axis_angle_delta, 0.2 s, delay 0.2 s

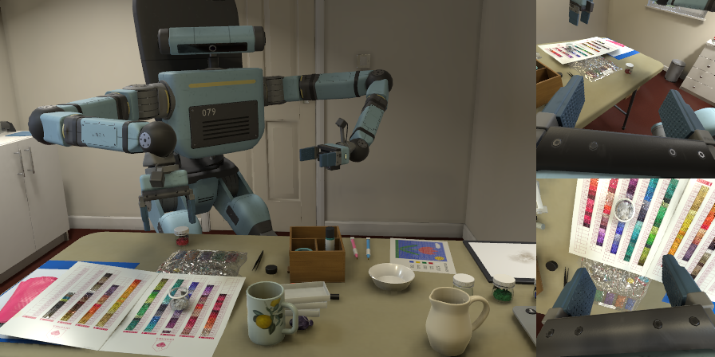R 714 -503 174, 21 -4 -98, -32 -95 -3, 83. L 552 49 202, -10 -99 0, -99 10 0, 94. Camera 1594 -880 505, -78 57 -25, 59 80 -3

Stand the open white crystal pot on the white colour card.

right position: -5.6 1.8 4.5; rotation: -0.06 0.53 0.85 0.6; gripper: 9.4
left position: 0.0 0.0 -0.1; rotation: 0.27 0.96 -0.02 0.1
